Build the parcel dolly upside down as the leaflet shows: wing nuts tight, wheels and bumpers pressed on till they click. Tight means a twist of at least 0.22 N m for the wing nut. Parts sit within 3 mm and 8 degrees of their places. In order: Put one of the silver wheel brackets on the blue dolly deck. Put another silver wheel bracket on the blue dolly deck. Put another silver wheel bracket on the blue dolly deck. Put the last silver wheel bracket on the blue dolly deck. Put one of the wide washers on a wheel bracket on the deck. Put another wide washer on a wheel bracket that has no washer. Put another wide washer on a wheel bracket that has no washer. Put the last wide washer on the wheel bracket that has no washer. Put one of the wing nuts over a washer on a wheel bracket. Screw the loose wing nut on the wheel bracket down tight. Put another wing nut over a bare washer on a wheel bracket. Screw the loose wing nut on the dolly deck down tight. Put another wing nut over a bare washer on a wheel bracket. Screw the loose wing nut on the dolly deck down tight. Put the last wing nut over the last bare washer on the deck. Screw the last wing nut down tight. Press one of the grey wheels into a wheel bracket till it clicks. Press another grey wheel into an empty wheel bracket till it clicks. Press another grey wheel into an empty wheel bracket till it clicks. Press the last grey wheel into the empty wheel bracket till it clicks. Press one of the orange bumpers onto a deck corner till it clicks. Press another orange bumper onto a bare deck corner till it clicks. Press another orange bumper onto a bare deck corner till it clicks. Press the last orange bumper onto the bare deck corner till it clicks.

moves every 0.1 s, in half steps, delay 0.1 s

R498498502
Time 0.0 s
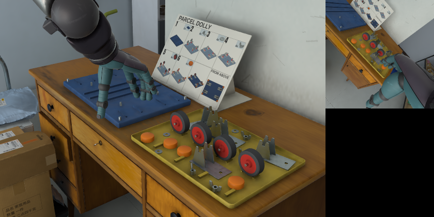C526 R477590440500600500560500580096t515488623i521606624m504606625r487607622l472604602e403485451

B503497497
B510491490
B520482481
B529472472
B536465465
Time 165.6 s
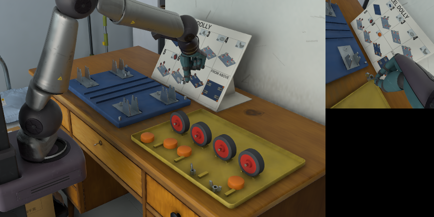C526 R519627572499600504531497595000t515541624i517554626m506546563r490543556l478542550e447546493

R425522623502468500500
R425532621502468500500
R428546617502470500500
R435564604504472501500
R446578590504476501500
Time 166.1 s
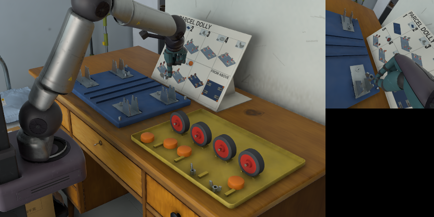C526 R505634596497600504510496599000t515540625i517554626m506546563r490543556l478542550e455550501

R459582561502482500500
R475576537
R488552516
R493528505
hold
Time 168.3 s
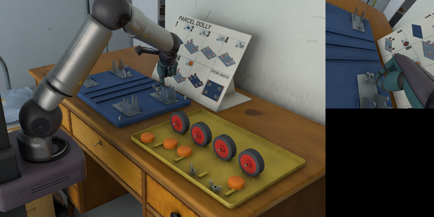C526 R499650607497600505500495600000t515540625i517554626m506546563r490543556l478542550e466557509

R498514498
R498512498
R500508498
R498498498
R500498498
hold
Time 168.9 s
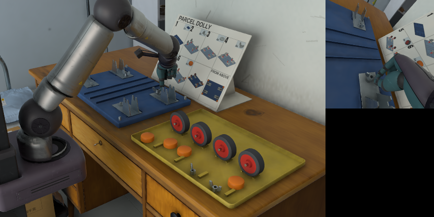C526 R499652606497600505500495600000t515540625i517554626m506546563r490543556l478542550e467558509

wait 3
Rt502510496
Rt501505498i501495498
Rt500499500i500501500
Rt500498500i500502500
Rt500496500i499504500
Rt500492500i499507500m500499503r500498502l500499502
Rt500494500r500499504l500499503
Ri499503500m500499507r500497505l501498506
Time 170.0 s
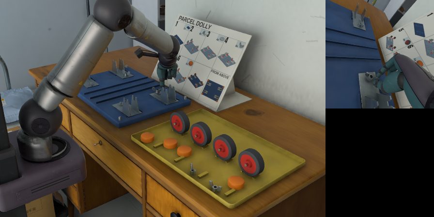C526 R499652606497600505500495600002t515535625i516559626m506545563r490542556l478541551e467558509

Rm500500503r500499506l500500504
R498498498500508500500i500499500m500498505l500500502
R499498496500522500500m500499504r500501503l500500502
R497498494500536500500m500499504r500500502
R497500492500544500500r500500502
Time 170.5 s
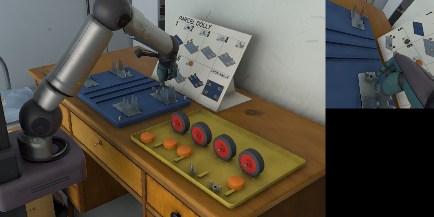C526 R499652606497600505504495600005t515532625i516562626m507543571r490541564l478540557e465557509

R497498492500546500500m500501502l501500501
R497498492500546500500r500500501l501500501
R497498492500548500500t499488500i499512500
R495498489500548498500i499513500l500499501
R490498485495538493500
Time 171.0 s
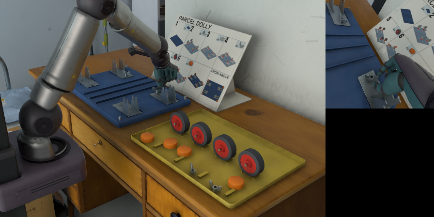C526 R499652605498600505534496594010t515529625i515564626m507544574r490541566l479540559e454551514

R481500473485524488500i500504499
R477500465480510483500t501498500
R477500459479504479500
R473500460481500475500i500497500
R464500465483500474500
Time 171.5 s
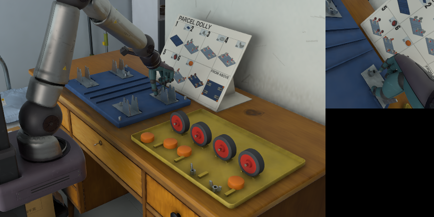C526 R496652600507600497549499587027t515520625i514579625m507544574r490540566l478539559e439547521

R457498478485498476500i501494500
R450498493488498482500i501493500
R454500510491498489500
R460500525i502493500
R475502537i502493499
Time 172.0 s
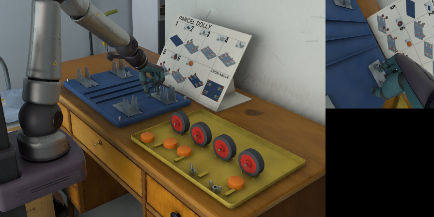C526 R489652597521597488549500587026t515519625i514577626m507544574r490540566l478539559e423545525

R488502545i503493499
R508502543500496500500
R527502536
R540502518500498500500i500504501
R546500502i499506501
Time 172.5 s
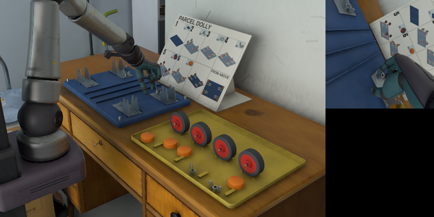C526 R488652604522597487548500588022t515519625i517567624m507544574r490540566l478539559e422547530

R543500484i498507501
R537498469i498508501
R524498457500498500500i498506501
R507498450i498503500
R488500452
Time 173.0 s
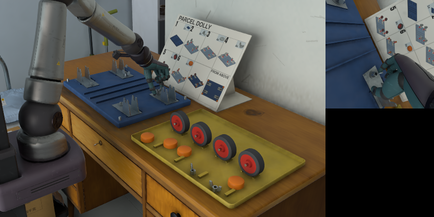C526 R495652602522597488548500588026t515519625i515577626m507544574r490540566l478539559e428548529

R471500462
R461500477i500496500
R455500492i501494500
R456498510500498500500i502493500
R462500527i502492499
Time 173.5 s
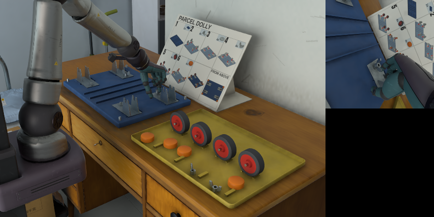C526 R491653596522597488547500588028t515519625i513580626m507544574r490540566l478539559e425545525

R475500539i502493499
R490500545i502493499
R508502543
R527500536500498500500i501502501
R540500520i501504501
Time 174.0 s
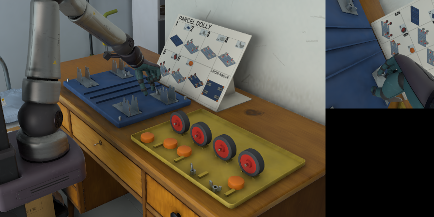C526 R487653603523597488546501589022t515519625i515568624m507544574r490540566l478539559e422547529

R546498502i500505501
R543498484502498500500i499506501
R537498467i499508501
R522498457i498506501
R507498450
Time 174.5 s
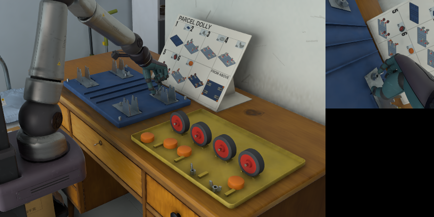C526 R494653604522597488545500589025t515519625i516574626m507544574r490540566l478539559e429548529

R486500454
R473500464500500500500i499498499
R471500476i500496499
R478500485i500494499
R487498492i501492500
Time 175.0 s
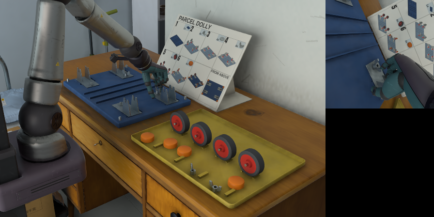C526 R493653596523597489545500589028t515519625i514580626m507544574r490540566l478539559e427546524

Ri501492500
hold
R496500497500498500500i502493499
Ri502493499
hold
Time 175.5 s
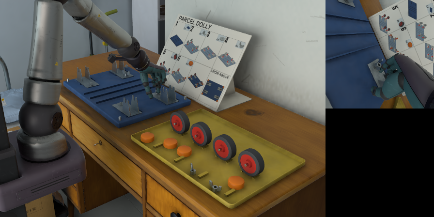C526 R492653596523597488545500589026t515519625i514576625m507544574r490540566l478539559e426545524

hold
hold
hold
hold
R484498502i501498500
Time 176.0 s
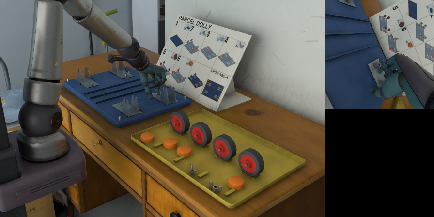C526 R491653595523597489545500589024t515519625i515572625m507544574r490540566l478539559e427545524

R471498506
R463500519
R466500530i501499500
R480502542498498500500
R498500546i501502501
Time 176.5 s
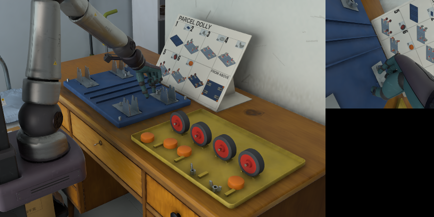C526 R487653598523597489545500589023t515519625i515570625m507544574r490540566l478539559e423545525

R517502541i500503501
R530500532500498500500i500504501
R543500514i499505500
R547498498i499506500
R541498479502498500500
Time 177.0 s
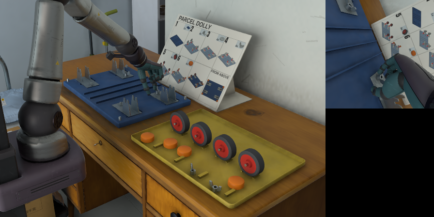C526 R490653605523597488544501590023t515519625i516570625m507544574r490540566l478539559e426548530

R533498464i499506501
R516498454i499504500
R500498452i499501500
R482498457500498500500
R466498465i499496500
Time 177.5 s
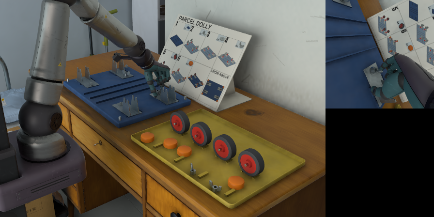C526 R495653600523597489543500590028t515519625i515580626m507544574r490540566l478539559e431547526

R458500482i500494500
R454500498i500492499
R457500516i501491499
R463500533500498500500i502491499
R480502542i502492500
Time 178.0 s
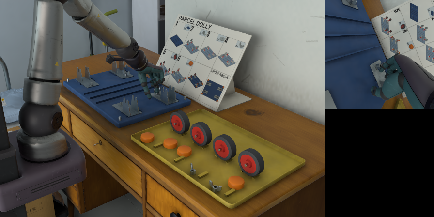C526 R489653596523597489543500590027t515519625i513578625m507544574r490540566l478539559e426545523

R496502546
R519500539i501500500
R532500529500498500500i501503500
R541500510500498500500i500505501
R543498494i500506501
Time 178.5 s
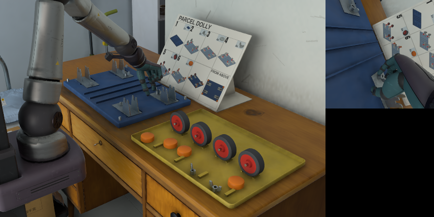C526 R489653604524597489542500591022t515519625i516567624m507544574r490540566l478539559e426547529

R532498488i499507501
Ri498508501
hold
Ri498503500
hold
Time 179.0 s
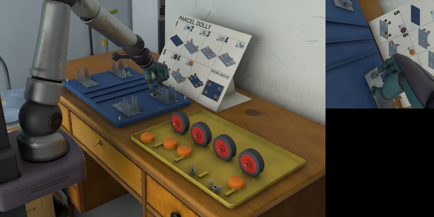C526 R494653604524597489541500591026t515519625i515576626m507544574r490540566l478539559e431548528

Ri499500500
hold
Ri500499500
Rt500504500
R502498500500502500500t500506500
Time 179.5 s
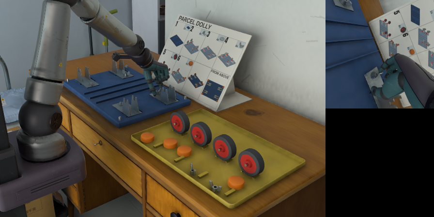C526 R494653604524597489541500591026t515519625i515577626m507544574r490540566l478539559e431548528

R502498502500504500500
R501500506500506500500t500505500
R499500508502508500500t500501499i500497499
R499500508502510500500t500505499i501493499m500500499r500500499l500500499
R499498508502510500500t500510497i501488498m500500497r500500497l501500497
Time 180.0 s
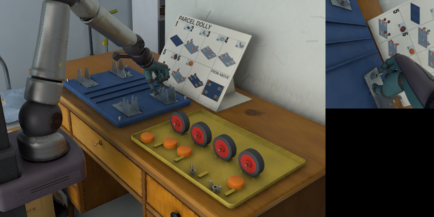C526 R495654605523597488543500590019t516526624i515575625m507544574r490540566l478539559e430548530

R499500506502520502500t501513497i502487498
R501500504501532504500t499498501i499498501m500500501r500500501l500500502
R502500502503542505500t500495501i499503501l500500502
R502498500503548505500t501501500i500499500m499500500r500501500l500501500
R502496498504550503500t502508498i501493498m500500497r500500497l501500497
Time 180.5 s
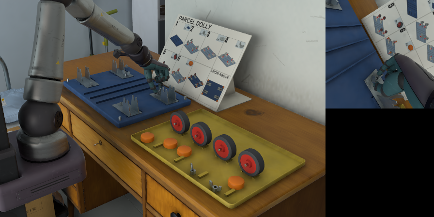C526 R494654606519597486557500582009t514531624i516566625m507544573r490540565l479539559e424550536

R502496498504552503500t501504499i500496499r500500497l501500497
R500496500504552503500t501503500m500500497r500500497l501500498
R502496500506552503500m500500497r500500497l500501498
R502496498506552503500m500500497
R502496498506552501500t501504499i500498500m500500497r500501498l500501498
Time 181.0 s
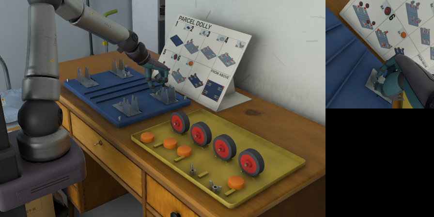C526 R495654606511598484582500558007t514532624i516564624m506544569r490541561l479539555e413555545

R502498498504552501500t501503499
R502498498504552501500
R502498498506552501500i500499500
R501498496506552501500m500500501l500500501
R501498496506552501500t502503500r499500501e479540539
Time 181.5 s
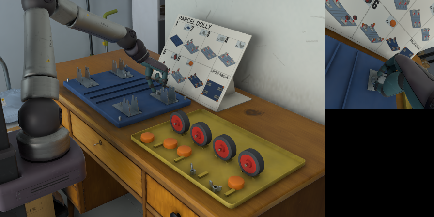C526 R495654606504599485597500525007t514532624i516563624m507544566r490541559l479540553e407562553

R501498496506552501500
R500498498504552501500m500500501
R501498496504552501500i499500500r500500501l500500501
R500498498504552499500t502499500i499501500m500500502
R501498496506552499500m500500502r500500502l501499502
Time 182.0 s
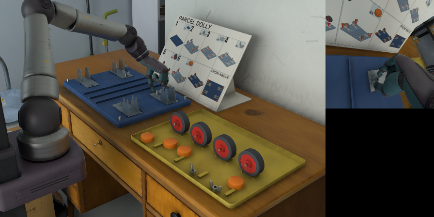C526 R495654606499599488599500490007t513532624i516564625m507544567r490541560l478540554e404569560

R501498496506552499500t502499500m500500503
R501498496506552499500r500499502l501499502
R501498496504554499500m500500502
R501498496505554497500t503501500
R499498496505552497500t504502500i500499500
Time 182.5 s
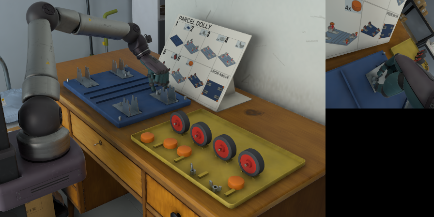C526 R495654606496600493590500456009t512530624i516564625m507543571r490540563l479539557e405576566

R499498496505552497500m500500499r500500499l500501499
R499498496505552497500
R499498496505554497500
R498498498505552497500t505501500i499500500
R498498498505554497500i499501500
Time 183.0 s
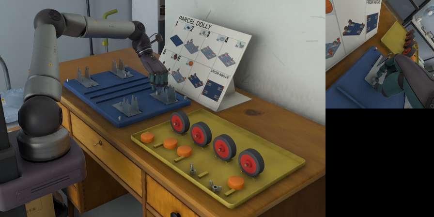C526 R495654606497600497568500427009t510530624i517564625m507543570r490540562l479540556e408582570

R498498498503552496500t505500500m500500501r500500501l500500501
R499498496503552496500
R498498498502544498500t506501500i498500500
R498498498502534500500t507504500i499497500l501500500
R498498498500526500500t507506499i499495499m500500497r500501498l501500498
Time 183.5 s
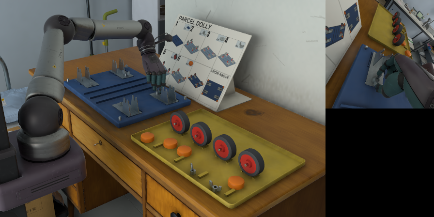C526 R495654606500600500540500408009t508530624i517564625m507543571r490540563l478540557e415588574

R498498498500522500500t508505499i499496499r500500497
R498498498500520500500t508503500i499498499m500500497r500500497l500500498
R496498497502520500500t509502501i499500500r500501498
R498498498502520500500t508501501m500501500r500501500
R498498498502520500500i498500500m500500502r500500501l500500501
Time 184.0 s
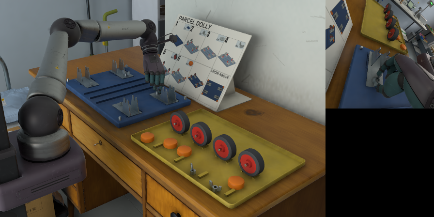C526 R495654606501600500526499403009t507530623i517564625m507543568r490541560l479540555e419590575

R498498498500520502500t509500500i498501500r500500502
R498498498500498500500m500500502l501500502
Rm500500502r500500502
R498498498
hold
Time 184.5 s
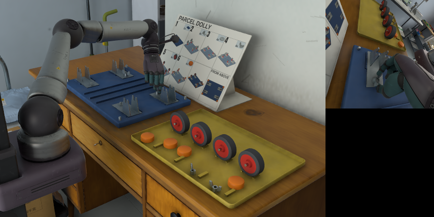C526 R495654606501600500521499402009t506530623i517564625m507544570r490541562l479540557e420591575

hold
R498498498500486500500
R496498497500470500500t508498501i498502500m500500501r500499501l500499501
R496496497502458500500t508495501i498505500m499500502r500500502l500500502
R496494497502454500500t507494501i499506500l500500502
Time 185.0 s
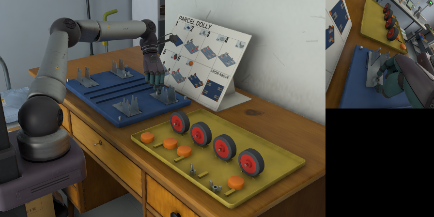C526 R495654606501600499529499404009t508530623i516564625m507543571r490541563l479540557e418590575

R496492497500452500500t506494501i499506501m500500502r500500502
R496490497500454500500t505496501i499505501
R498492498500466500500
Rt501500500i499500500
Rt499501500i500499500
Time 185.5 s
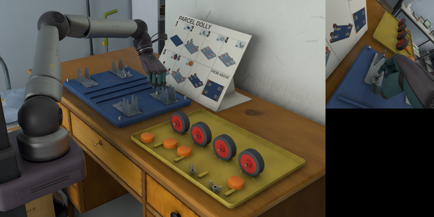C526 R494653606501600500556500417020t516522625i515571626m506543574r490541566l479540559e410583571

hold
R498498498500498500500
hold
hold
R501472496
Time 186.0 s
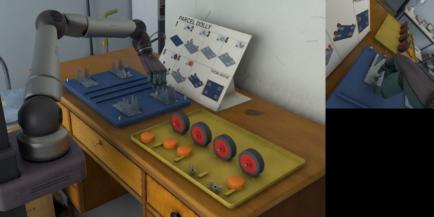C526 R494652606501600500559500419019t515523625i515571626m506543574r490541566l479540559e409583571

R505444493500498500500
R517412480502494500500
R533394466502488500500t500495500i500505500
R552392444504480503500t500483500i500517500
R571402425504472503500t500481500i500518500
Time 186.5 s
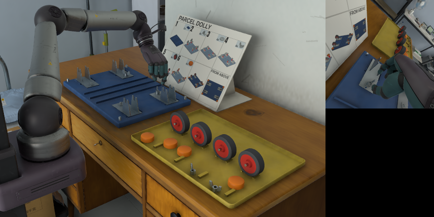C526 R496642604500600501562500421021t515522625i515572626m506543574r490541566l479540559e410577567

R587422409505466505500e526434445
R597442398505462505500
R603462393505460505500
R606474391503458505500
R604486389503456505500
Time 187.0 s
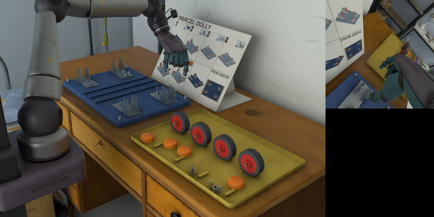C526 R513627588496600504577505437048t515503625i515590626m506543574r490541566l479540559e415564556

R602492385503456506500
R595496378503456506500
R588498373503456506500
R575498367503454506500
R565498361503454506500
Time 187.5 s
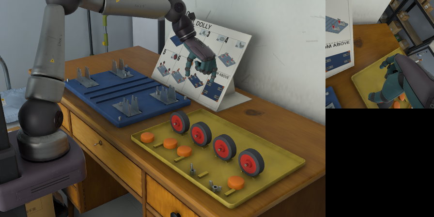C526 R533625565490599504592511463049t515503625i515590626m506543574r490541566l479540559e428555543

R550498355503454506500
R538498352503454506500
R523496348501454506500
R510496348501456506500
R498496348499456506500
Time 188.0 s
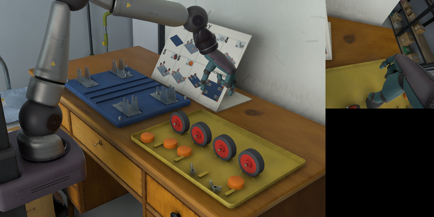C526 R543625537483599501598517494049t515503625i515590626m506543574r490541566l479540559e438548525

R488498349499458506500
R478498350499458506500
R468500350499460508500
R461502353499460508500e508494453
R459506355497462506500
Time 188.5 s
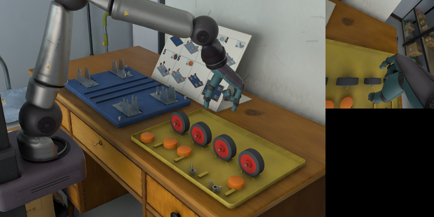C526 R540625507479598495595521522049t515503625i515590626m506543574r490541566l479540559e441545510

R459510355497462506500
R457518355497462506500
R457532359497464506500
R458546363497464506500
R462566378497468506500
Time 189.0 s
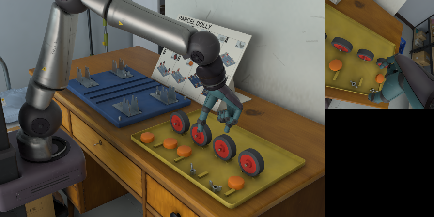C526 R532628478477597488586526545049t515503625i515590626m506543574r490541566l479540559e445545502

R468584397497472504500
R475588428497480504500
R484582455
R493556479
hold
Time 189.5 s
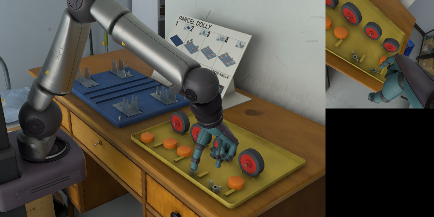C526 R527643459477596483576529559049t515503625i515590626m506543574r490541566l479540559e455549495

hold
hold
hold
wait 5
R496510499
R494522499
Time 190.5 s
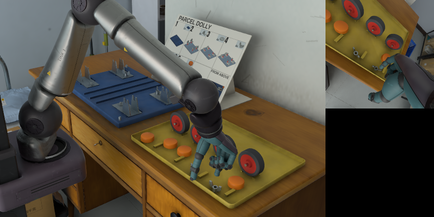C526 R527647458477596482575530559049t515503625i515590626m506543574r490541566l479540559e456550494

R492536499
R494542499
R494542499
R496536499
R498524500
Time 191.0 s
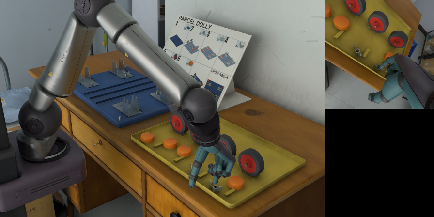C526 R526653458477596482575530559049t515503625i515590626m506543574r490541566l479540559e459551493

R498512502
R495508507i500502500e503502510
R494508517
R492508527i500503500
R491508535i501505500
